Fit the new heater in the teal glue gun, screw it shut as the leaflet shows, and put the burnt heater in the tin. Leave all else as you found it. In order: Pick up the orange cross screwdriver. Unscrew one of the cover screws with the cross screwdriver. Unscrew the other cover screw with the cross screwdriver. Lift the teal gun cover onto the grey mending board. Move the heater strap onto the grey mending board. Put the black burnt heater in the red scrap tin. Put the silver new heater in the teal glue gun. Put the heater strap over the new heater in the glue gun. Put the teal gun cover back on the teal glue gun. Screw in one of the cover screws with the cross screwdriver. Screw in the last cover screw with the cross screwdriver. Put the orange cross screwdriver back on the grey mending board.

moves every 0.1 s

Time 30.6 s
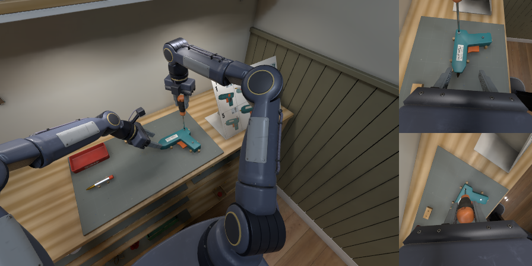C550 R480621394500600500596500472033e539563343 L453646366550580533556500417064e403564279

R501497499500495500500
R500496498500525500500
R500496498500548500500e497495497
R500498499501559500500e496495497
R500499499500560500500
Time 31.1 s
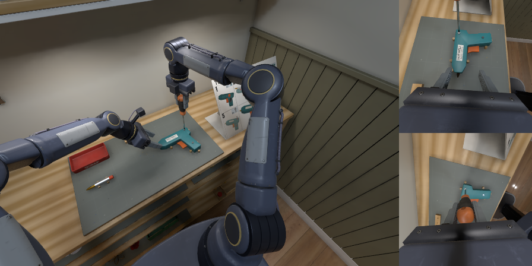C550 R480621394500600500572500430033e539562341 L453646366550580533556500417064e403564279

R500499498500561500500
R500498498500561500500
R500498498500561500500
R500499499500562500500
R500499499500561500500e493497498
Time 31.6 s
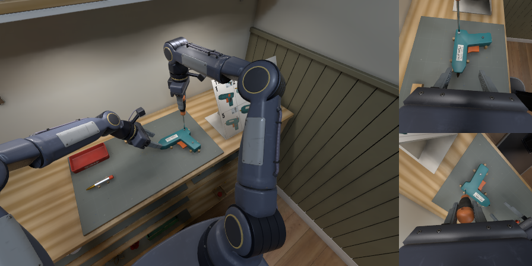C550 R480621394500600500469500405033e535557338 L453646366550580533556500417064e403564279

R500499499500560500500
R500499499499561500500
R500498499500561500500
R500499499500561500500
R500499498500561500500
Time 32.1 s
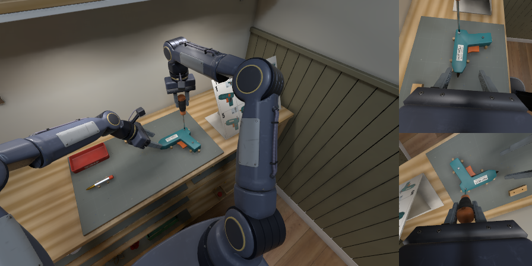C550 R480620394500600500401500485033e532554335 L453646366550580533556500417064e403564279

R500499498500560500500e493497498
R500498499500561500500
R500499499500560500500
R500499499500562500500
R500499499500561500500
